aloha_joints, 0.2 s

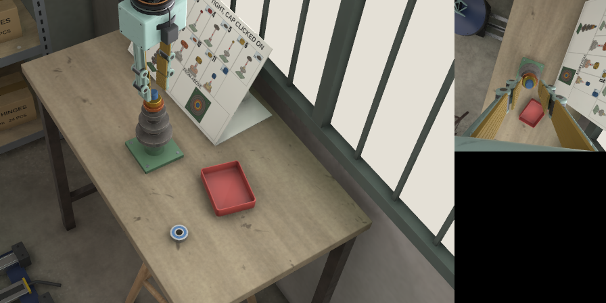R joints 18 40 89 0 51 60, 835 -257 239, 0 0 -100, 98 22 0, 42. Torso joints 161. Camera 309 -1225 1379, 39 49 -78, 84 -54 7
[0.309, 0.698, 1.553, -0.002, 0.893, 1.041, 0.24, 0.161]

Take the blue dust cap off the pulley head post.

[0.312, 0.708, 1.565, -0.002, 0.869, 1.037, 0.24, 0.161]
